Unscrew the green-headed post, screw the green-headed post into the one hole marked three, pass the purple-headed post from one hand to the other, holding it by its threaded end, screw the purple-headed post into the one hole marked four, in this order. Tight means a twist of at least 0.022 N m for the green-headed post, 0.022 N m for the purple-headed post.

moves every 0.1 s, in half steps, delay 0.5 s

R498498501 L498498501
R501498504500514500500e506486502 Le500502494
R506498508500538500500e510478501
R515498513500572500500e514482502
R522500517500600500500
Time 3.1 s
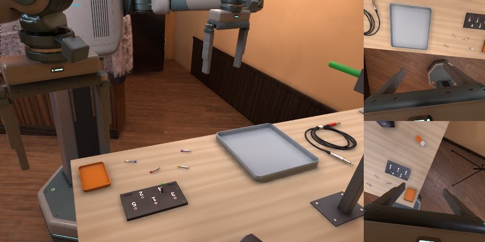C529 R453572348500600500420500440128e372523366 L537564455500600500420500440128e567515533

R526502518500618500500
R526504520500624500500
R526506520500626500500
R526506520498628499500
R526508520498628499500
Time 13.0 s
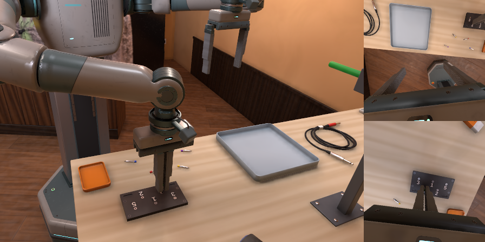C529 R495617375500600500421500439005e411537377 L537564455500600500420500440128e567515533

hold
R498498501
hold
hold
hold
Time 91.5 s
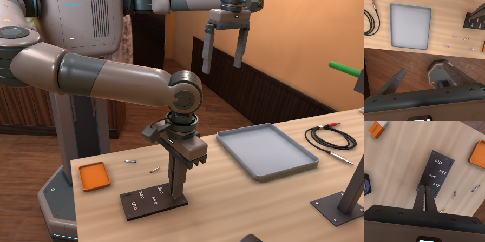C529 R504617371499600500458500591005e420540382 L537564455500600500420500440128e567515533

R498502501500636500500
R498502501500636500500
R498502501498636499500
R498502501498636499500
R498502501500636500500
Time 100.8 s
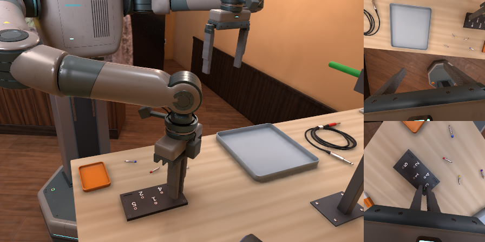C529 R504617371500600500531500595014e420541382 L537564455500600500420500440128e567515533

R496498501500364500500
R498498501500362500500
R498498501500362500500
R498498501500364500500
R498498501500364500500
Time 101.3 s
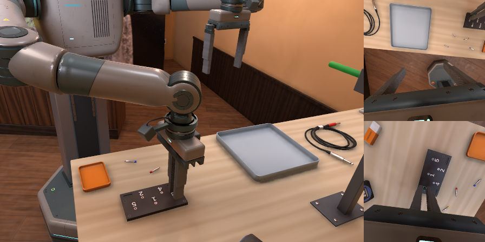C529 R504617371500600500433500574014e419539382 L537564455500600500420500440128e567515533

R498498501500364500500
R498496501500364500500
R496496499500406500500
R496498499500494500500
R496498501500576500486
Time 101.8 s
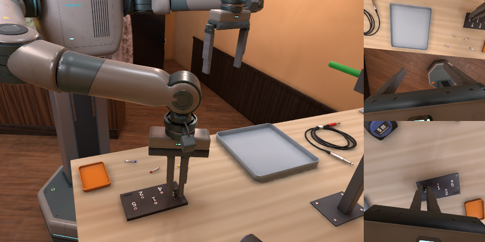C529 R504617371500600500403500477014e419538382 L537564455500600500420500440128e567515533

R498498501500622500500
R498498501500634500500
R498498501500636500500
R498498501500638500500
R498500501500638500500
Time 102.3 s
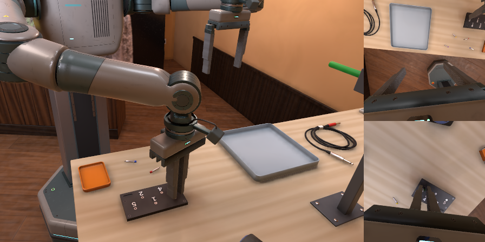C529 R504617371500600500419500441012e419538382 L537564455500600500420500440128e567515533

R498502501500636500500
R498502501500636500500
R498504501500636500500
R498504501500636500500
R498504501500636500500
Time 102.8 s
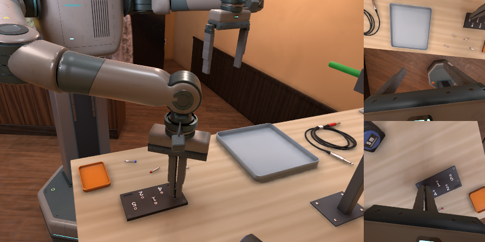C529 R504617371500600500409500541005e420538382 L537564455500600500420500440128e567515533

R498504501500636500500
R498504501500638500500
R498504501500638500500
R495504503500638500500
R495504503500636500500
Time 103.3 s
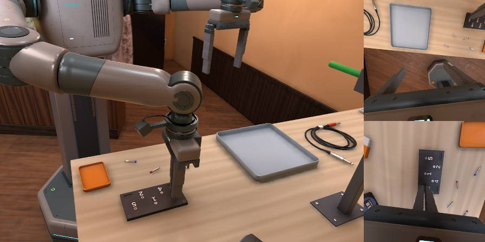C529 R504617371500600500501500600005e420540382 L537564455500600500420500440128e567515533

R497504503500636500500
R497504503500636500500
R498504501500638500500
R498504501500638500500e502524509
R498504501500638500500
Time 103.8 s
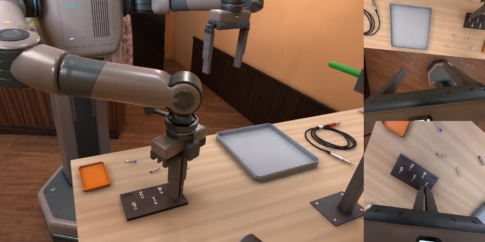C529 R504617371500600500588500548005e420541383 L537564455500600500420500440128e567515533

R498502501500636500500
R498502501500636500500
R498502501500622500500
R498502501500582500500
hold
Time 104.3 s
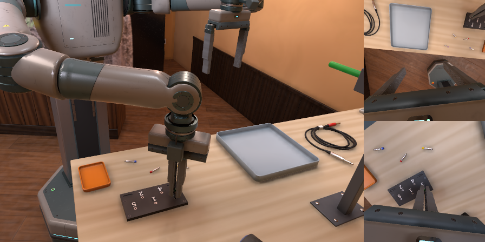C529 R504617371500600500590500456005e419544383 L537564455500600500420500440128e567515533

hold
hold
hold
R498502501500500500521 L485514481500488500460
R498500501500498500500 L474532461500472500460
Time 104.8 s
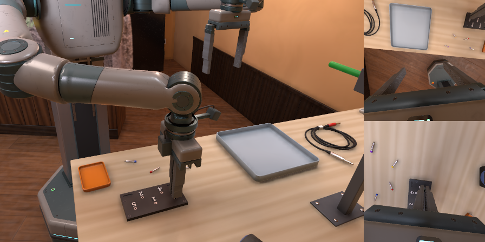C529 R504617371500600500534500406005e419546384 L537564455500600500420500440128e567515533

R498480501500488500500 L457558438500454500460
R496456499500472500500 L449576423501442498460
R496438501501438498500 L444590418500436500460
R496434501500406500500 L444598418498434499467
R498432501500384500500 L449606425498432499500
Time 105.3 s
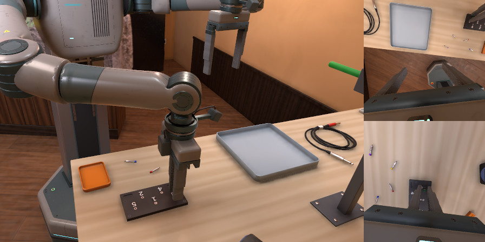C529 R504617371500600500534500406026e419546384 L534568451500600500427500432085e567516529

R498432501500376500500 L453612431498432499500
R498432501500374500500 L459618439498432499500e472562436
R498432501500374500500 L465620448498436499500
R498430501500374500500 L472608461498456499500
R498430501500374500500 L480590474
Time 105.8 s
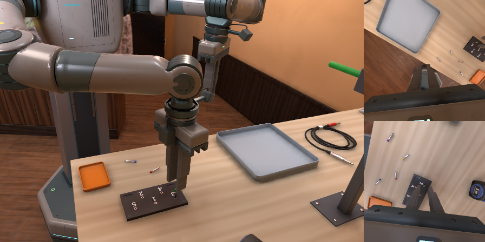C529 R504606371500600500575500434026e419539382 L524587435500600501463501407017e562525510

R498432501500374500500 L490564485
R497432503500378500500 L494540492
R497442503500394500500 L497518497
R498454501502416501500 L496506499
R498472501502450501500
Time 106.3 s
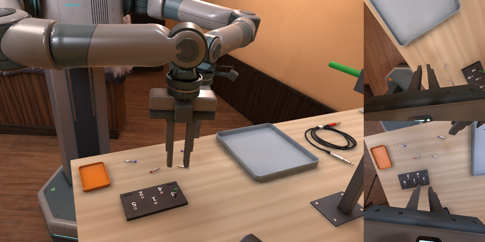C529 R504589371500600500594500535026e419529381 L517614424499600501503501400017e556539499

hold
R498496501500494500500
hold
hold
hold
